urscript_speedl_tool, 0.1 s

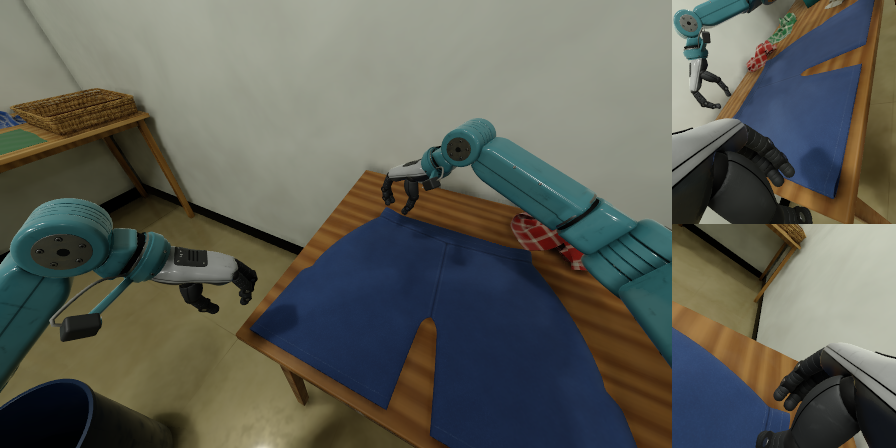R 155 374 472, 0 100 0, -61 0 79, 34, tips 15 22 124, 21 72 125, 4 71 125. L -186 379 209, 0 100 0, -91 0 -42, 34, tips 15 -22 125, 21 -71 125, 4 -71 125. Base. Head -9 43. Camera 480, 0 68 73, 100 0 0

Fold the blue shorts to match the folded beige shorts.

speedl(in_tool([-0.060, 0.045, 0.050, -0.02, -0.02, -0.23]), a=5) # right
rq_move(164) # right
set_thumb([0.000, 0.000, 0.000]) # right
set_index([0.000, 0.000, 0.000]) # right
set_middle([0.000, 0.000, 0.000]) # right
speedl(in_tool([0.014, -0.060, 0.042, 0.03, 0.02, 0.69]), a=5) # left
rq_move(164) # left
set_thumb([0.000, 0.000, 0.000]) # left
set_index([0.000, 0.000, 0.000]) # left
set_middle([0.000, 0.000, 0.000]) # left
set_base([0.000, 0.000, 0.00])
set_head([0.00, 0.00])
